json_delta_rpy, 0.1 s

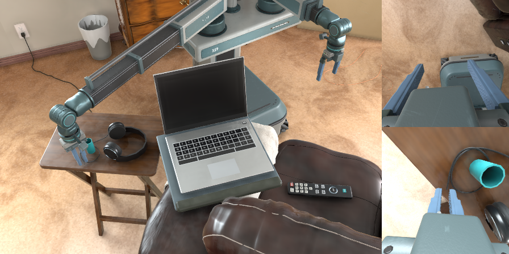R 377 -924 642, 0 0 -100, -18 98 0, 13. L 476 172 643, 0 0 -100, 0 -100 0, 80. Camera 1334 -925 1734, -61 29 -74, 48 88 -5

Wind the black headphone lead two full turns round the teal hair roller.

{"right": {"position": {"x": -0.1, "y": -0.1, "z": -4.2}}, "left": {"position": {"x": 0.4, "y": -0.2, "z": -4.1}}}
